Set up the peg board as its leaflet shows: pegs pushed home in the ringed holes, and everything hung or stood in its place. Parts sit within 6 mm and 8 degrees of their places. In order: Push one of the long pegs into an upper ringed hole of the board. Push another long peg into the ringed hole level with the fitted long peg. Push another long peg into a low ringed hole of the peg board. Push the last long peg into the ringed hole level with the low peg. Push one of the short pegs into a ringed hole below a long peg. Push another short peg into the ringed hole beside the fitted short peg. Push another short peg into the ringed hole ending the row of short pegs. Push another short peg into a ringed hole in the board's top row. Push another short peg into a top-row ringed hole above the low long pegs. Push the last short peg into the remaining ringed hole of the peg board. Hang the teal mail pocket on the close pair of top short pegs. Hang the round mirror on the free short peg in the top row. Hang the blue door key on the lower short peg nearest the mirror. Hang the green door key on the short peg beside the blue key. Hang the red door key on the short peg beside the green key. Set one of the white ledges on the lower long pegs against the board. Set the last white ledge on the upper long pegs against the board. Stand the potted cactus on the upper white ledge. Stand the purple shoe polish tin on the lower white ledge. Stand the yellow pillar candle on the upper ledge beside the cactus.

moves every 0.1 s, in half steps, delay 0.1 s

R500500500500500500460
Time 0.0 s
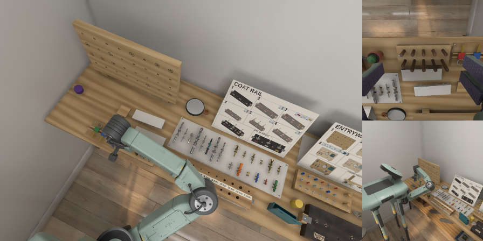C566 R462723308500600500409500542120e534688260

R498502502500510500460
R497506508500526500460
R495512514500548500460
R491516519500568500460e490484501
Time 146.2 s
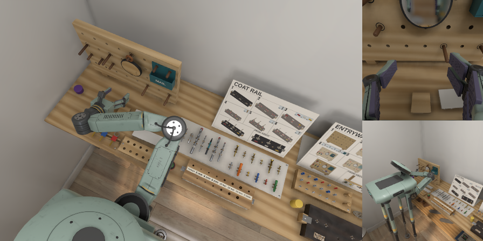C566 R440729375536549579591499459077e508695323

R473536458465500516462e494486496
R473536460465500516500e496496500
R473536460465500516500
R475538458465500514500e497522510
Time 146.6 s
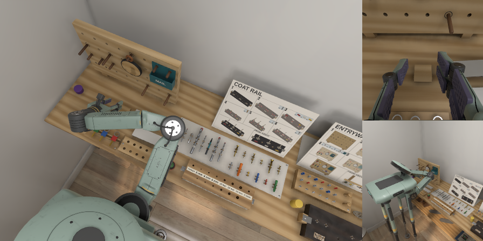C566 R434737366528571564591500460040e507694323

R475538458465500514500e498510504
R475534460465500514500e500504502
R475534458465500516500
R475536460465500516500e501528510
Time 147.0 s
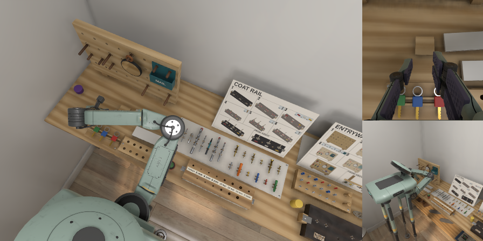C566 R429744357520588544591499460034e507697325

R473538458463500517500e500518506
R473536458465500514500e500512504
R475534458467500514500
R477530463469500514500
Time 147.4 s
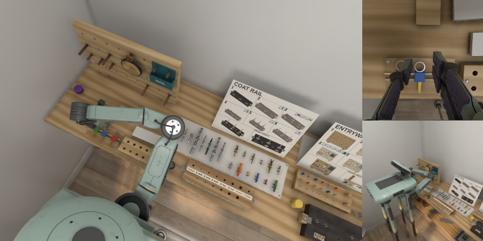C566 R423752349509598520591500460034e507702326

R480526467473500512500
R484522473479500509500
R489516481484500507500
hold
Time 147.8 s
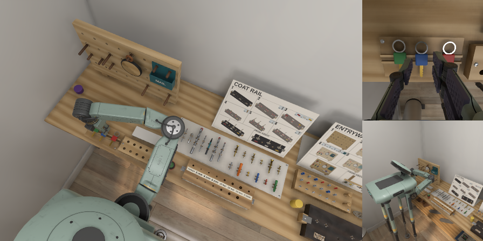C566 R419757342501600502591500460034e507709328

hold
R500500500
hold
R500508500
R498520500
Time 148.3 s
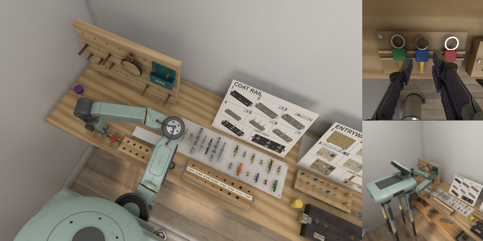C566 R419758341500600500591500460034e507709328

R498532500
R498538502
R500536500
R500528500
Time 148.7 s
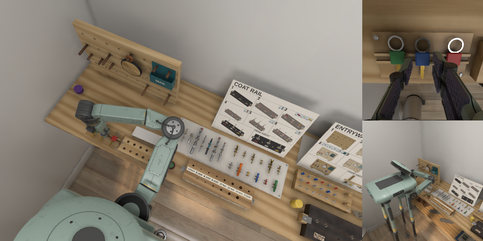C566 R419765342500600500591500460034e508712328

R500516500
R500506500
hold
R500500500500500502488
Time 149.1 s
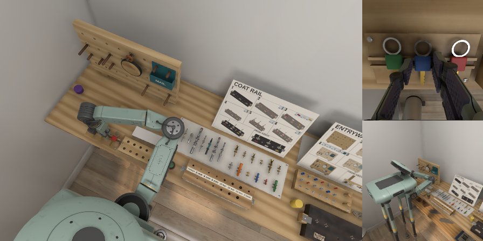C566 R419768342500600500591500460034e508713329

hold
R500500500500500500500
hold
hold
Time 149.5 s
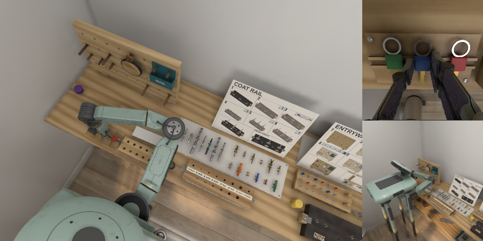C566 R419768342500600500591500460027e508714328

hold
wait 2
R500496500
R500482500e500488502
R500466500e500470502
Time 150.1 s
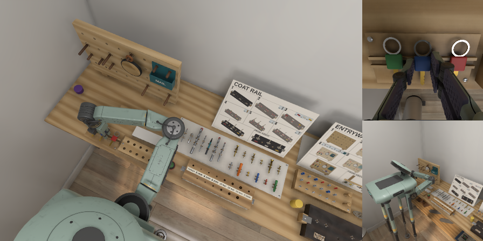C566 R419766342500600500591500460027e508713329

R500454500e500456500
R500454500e500456500
R500458500e500458500
R500470500e500468500
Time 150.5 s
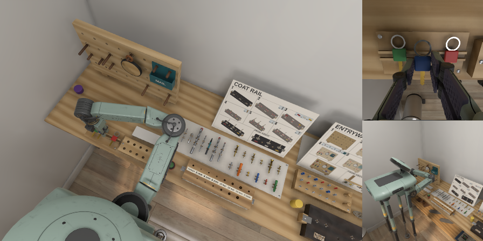C566 R419757342500600500591500460027e508703329

hold
hold
hold
hold
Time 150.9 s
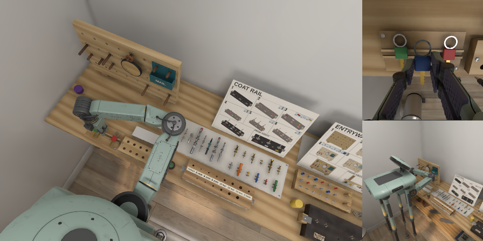C566 R419755342500600500591500460027e508702329

hold
R501496514508500497500
R500494528518500493500
R501490538523500488500
R501488546529500486500
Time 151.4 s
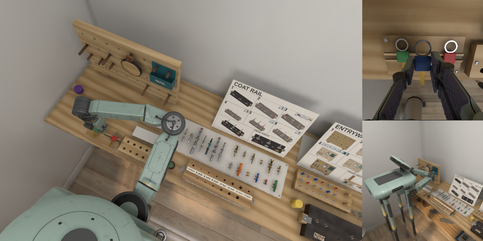C566 R419754345503600508591500460027e506698329

R504486554533500486500
R502486556535500486500
R502486558537500485500
R502484558539500483500
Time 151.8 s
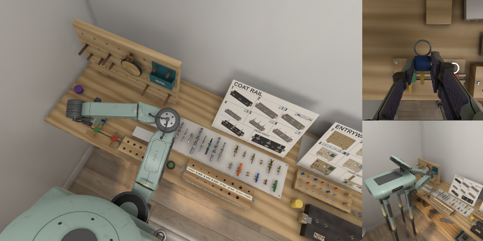C566 R419752357514594531591500459027e500690329

R504484556537500483500
R502484556537500483500
R502484558537500485500
R502484556537500485500
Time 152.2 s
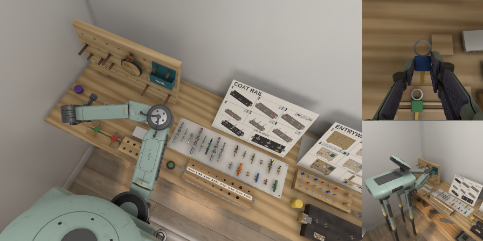C566 R420748369524580554591500459027e493684329

R502484558537500483500
R502484558537500483500
R502484556537500483500
R502484554537500485500
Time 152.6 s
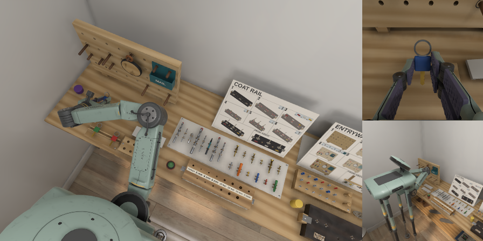C566 R420745381533560573591500459027e485681330

R502484554537498485500
R502484556537500483500
R502484556537500483500
R500484554535500484500
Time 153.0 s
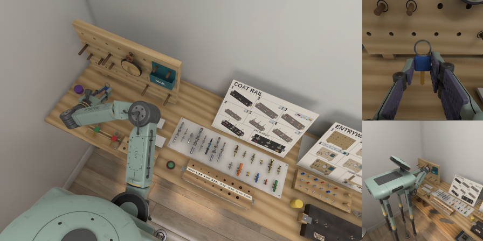C566 R421741393538534586591500459027e478682331

R502486552535500486500
R501486546531500486500
R501488538525498488500
R500490530521498491500
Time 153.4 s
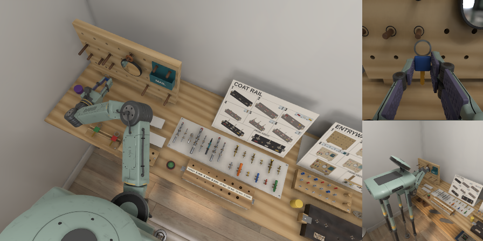C566 R421738404541508591591500459027e471686332

R501496518
R500500506504500498500
hold
hold
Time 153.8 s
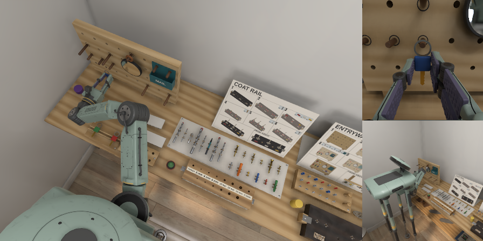C566 R421737407540500591591500460027e469687332

R505500512
R510500523
R514502529
R514502527
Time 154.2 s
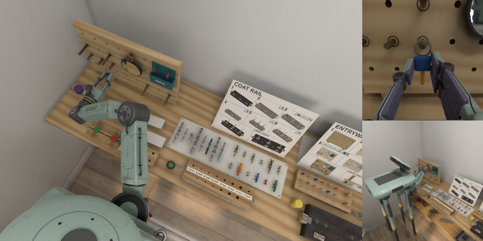C566 R422737410541500591591500459027e470688333

R512500527
R510500523
R507504520
R505508512
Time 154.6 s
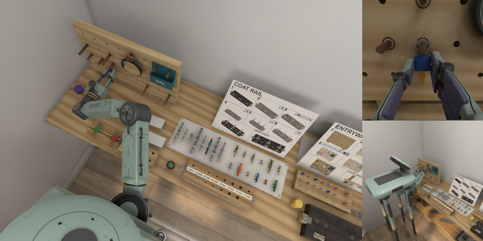C566 R425738415541500591591500459027e471689333

R502506506
hold
hold
R500500500500500502517
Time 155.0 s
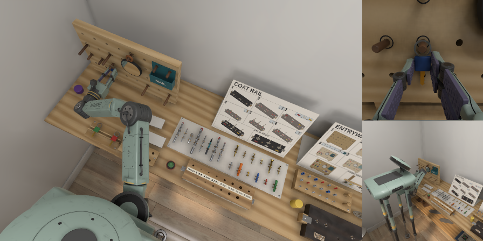C566 R425739416540500591591500460027e472689333

hold
R500500500500500500500
hold
hold
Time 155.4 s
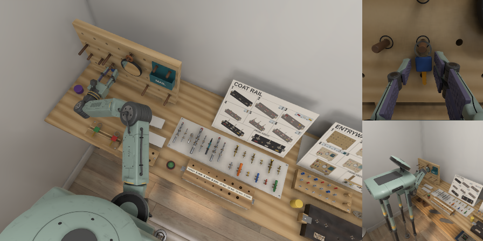C566 R425739416540500591591500460044e472690333

hold
R500500496
R493500482e492492499
R485500463
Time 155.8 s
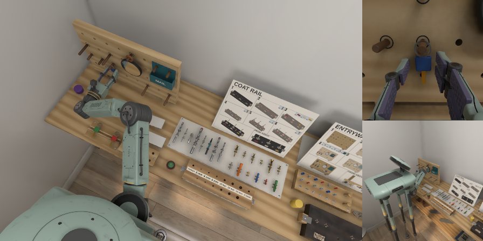C566 R425739415540500591591500460044e471689333

R474502444498500500500
R471504434494500502500
R473508430484500507500
R479512433475502512500
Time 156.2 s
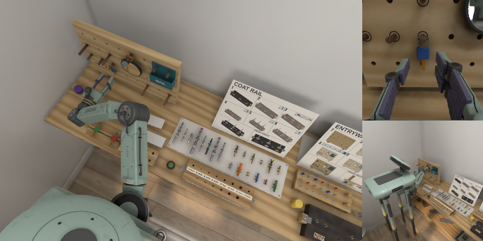C566 R419740402540506592592500460044e470687333

R486514443469502514500
R489516451467502514500e520484495
R493518458465500514500
R491516459465500514500
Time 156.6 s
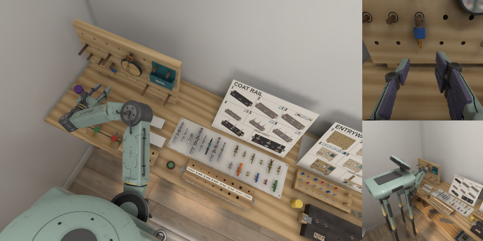C566 R417743391538531587591500460044e474684332

R493518456465500516500
R491518455465502516500
R491518457465502514500
R493516456465500514500
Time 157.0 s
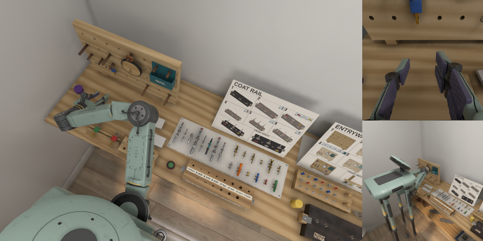C566 R415746381534556576591500459044e480685332

R493516456465500514500
R491516457465500514500
R489516457465500516500
R491516455465500516500
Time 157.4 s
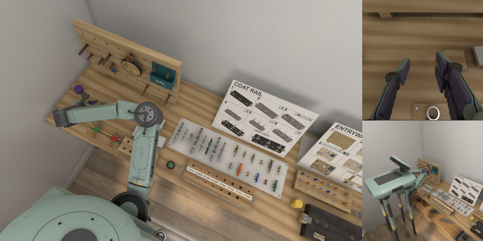C566 R413750372526577558591500459044e486688332

R493516454467500514500
R493516456467500514500
R491516455465500514500
R491516455465500514500
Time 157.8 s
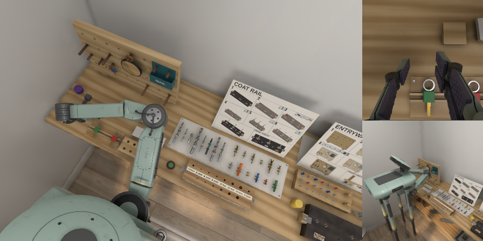C566 R411753362517591538591500459044e491693332

R491516455465500514500
R491514457465502514500
R491512459467502514500
R491512462471500514500
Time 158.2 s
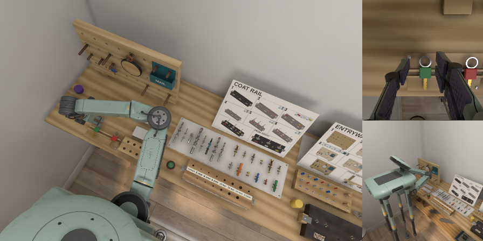C566 R409756353507599514591500459044e495700333

R494512466475500512500
R496508474481500509500
R497504486488500505500
hold
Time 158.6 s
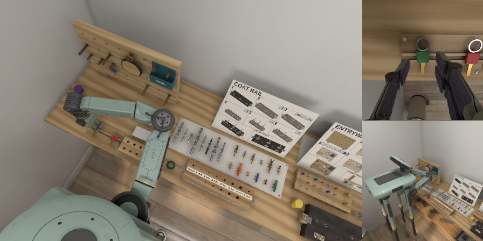C566 R408758347500600500591500459044e497705333

hold
hold
R502514500
R502528500502498500500
R500538500
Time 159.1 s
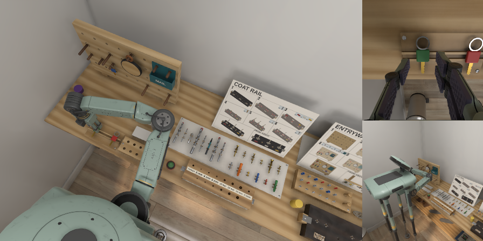C566 R408760347500600499591500459044e497707333

R500538500
R500534500
R500524502
R500512500
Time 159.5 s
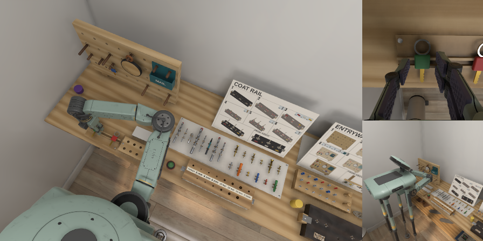C566 R408767347500600500591500460044e497710333

hold
R500500500500500500478
hold
hold
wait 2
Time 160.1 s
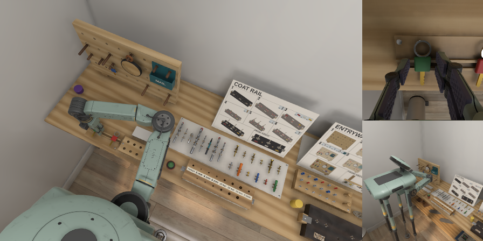C566 R408768347500600500591500460044e497710333

hold
hold
hold
hold
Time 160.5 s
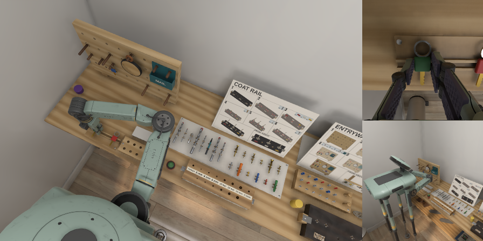C566 R408768347500600500591500460027e498710333

hold
hold
hold
R500480500
R500458502502500498500
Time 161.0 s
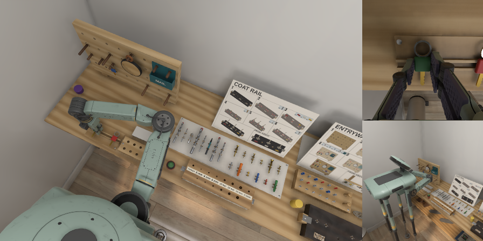C566 R408767347500600500591500460027e498709333

R499438514510500495500
R498436530519500491500
R499450546527500488500
R500470554533500486500
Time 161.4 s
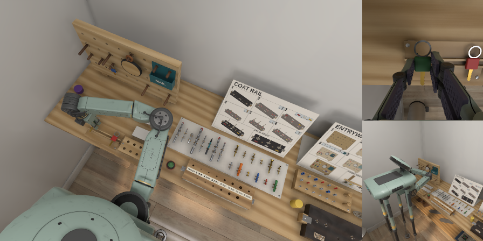C566 R408755353505599512591500460027e494700333

R498480558537500483500
R498484558537500483500
R498486558537500485500
R500486558535500486500
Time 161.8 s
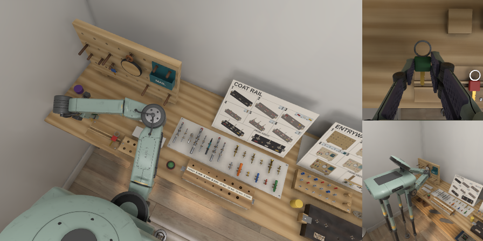C566 R408751365517591537591500459027e487692333

R498486556535500486500
R498484558537500483500
R498484556537500483500
R498484556537500485500
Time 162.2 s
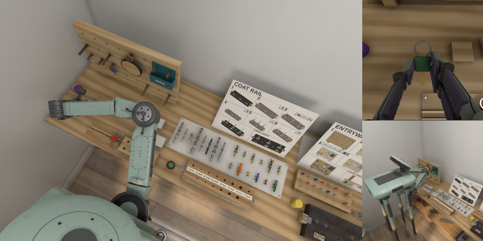C566 R408748378527576559591499459027e480687332

R500486554535500486500
R500484556535498484500
R498484556537498483500
R498484556537500485500
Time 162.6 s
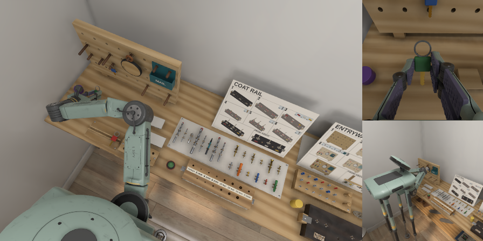C566 R407744390534555576591499460027e472685332

R498484556537500485500
R498484554535500486500
R498486554535500484500
R498486554535500484500
